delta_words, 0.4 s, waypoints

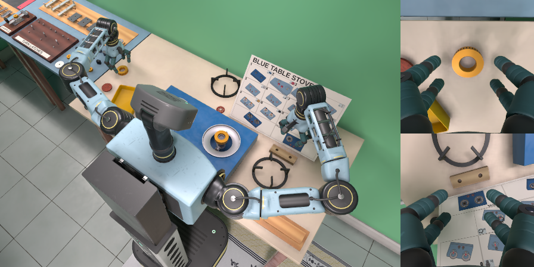R 312 954 580, 0 100 -1, -63 0 78, 50, tips 19 -33 131, 19 33 131, -19 33 131, -19 -33 131. L -427 1068 1072, 0 100 0, 59 0 81, 70, tips 19 43 131, 19 -43 131, -19 -43 131, -19 43 131. Base. Camera 1120, -3 85 53, 100 3 0

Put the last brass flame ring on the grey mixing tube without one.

R right 0 close 1t500500500i500500500m500500500r500500500 L right 2 down 18 near 1 close 10t500494500i500505500m500505500r500495500 B500500500
